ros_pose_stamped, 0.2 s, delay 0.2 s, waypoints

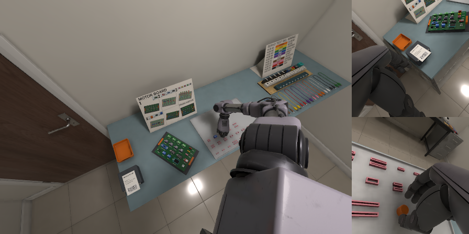R 47 -558 41, 1 0 -100, -45 89 0, 30, tips 15 25 124, 23 70 125, 5 69 125, -11 40 66, -27 38 59. L 346 279 370, -23 8 -97, -55 81 20, 96, tips 15 12 123, 26 -105 124, 5 -106 125, -16 -106 122, -40 -102 103. Base. Head -64 60. Camera 189 -60 936, 22 -45 -87, -90 -44 0
right_pose: {position: {x: 0.0465, y: -0.5578, z: 0.0413}, orientation: {x: -0.233, y: 0.972, z: 0.000, w: 0.003}}
right_gripper: {position: 0.0300}
right_thumb: {thumb_x: 0.0154, thumb_y: 0.0245, thumb_z: 0.1243}
right_index: {index_x: 0.0225, index_y: 0.0698, index_z: 0.1250}
right_middle: {middle_x: 0.0050, middle_y: 0.0693, middle_z: 0.1251}
right_ring: {ring_x: -0.0113, ring_y: 0.0402, ring_z: 0.0656}
right_little: {little_x: -0.0271, little_y: 0.0380, little_z: 0.0590}
left_pose: {position: {x: 0.3460, y: 0.2794, z: 0.3697}, orientation: {x: 0.297, y: -0.947, z: -0.073, w: 0.100}}
left_gripper: {position: 0.0960}
left_thumb: {thumb_x: 0.0151, thumb_y: 0.0120, thumb_z: 0.1231}
left_index: {index_x: 0.0259, index_y: -0.1055, index_z: 0.1244}
left_middle: {middle_x: 0.0050, middle_y: -0.1062, middle_z: 0.1253}
left_ring: {ring_x: -0.0161, ring_y: -0.1063, ring_z: 0.1217}
left_little: {little_x: -0.0397, little_y: -0.1020, little_z: 0.1032}
base: {forward: 0.0000, left: 0.0000, turn_left: 0.000}
head: {pan: -1.118, tilt: 1.049}

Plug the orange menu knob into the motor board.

right_pose: {position: {x: 0.0479, y: -0.5574, z: 0.0209}, orientation: {x: -0.229, y: 0.973, z: 0.001, w: 0.003}}
right_gripper: {position: 0.0301}
right_thumb: {thumb_x: 0.0154, thumb_y: 0.0246, thumb_z: 0.1243}
right_index: {index_x: 0.0228, index_y: 0.0707, index_z: 0.1248}
right_ring: {ring_x: -0.0116, ring_y: 0.0402, ring_z: 0.0649}
right_little: {little_x: -0.0275, little_y: 0.0382, little_z: 0.0586}
left_pose: {position: {x: 0.3463, y: 0.2798, z: 0.3696}, orientation: {x: 0.297, y: -0.947, z: -0.073, w: 0.100}}
left_thumb: {thumb_x: 0.0150, thumb_y: 0.0120, thumb_z: 0.1231}
base: {forward: -0.0001, left: 0.0001, turn_left: 0.000}
